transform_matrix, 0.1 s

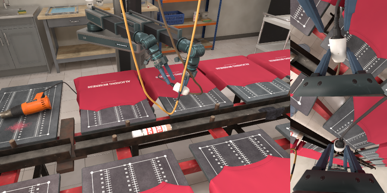R 397 658 160, 2 59 -81, -100 4 0, 46. L 394 729 119, -1 -21 -98, -100 2 1, 49. Camera 1366 1064 741, -72 -43 -55, -50 87 -2
right matrix: -0.028 -0.999 0.025 0.397 -0.809 0.037 0.586 0.658 -0.587 -0.003 -0.810 0.160; gripper: 0.046
left matrix: -0.019 -1.000 -0.011 0.394 -0.977 0.021 -0.211 0.729 0.211 0.006 -0.977 0.119; gripper: 0.049

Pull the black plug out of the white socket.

right matrix: -0.029 -0.999 0.024 0.395 -0.863 0.037 0.504 0.661 -0.505 -0.006 -0.863 0.147
left matrix: -0.016 -1.000 -0.010 0.394 -0.977 0.018 -0.213 0.729 0.213 0.006 -0.977 0.120; gripper: 0.039
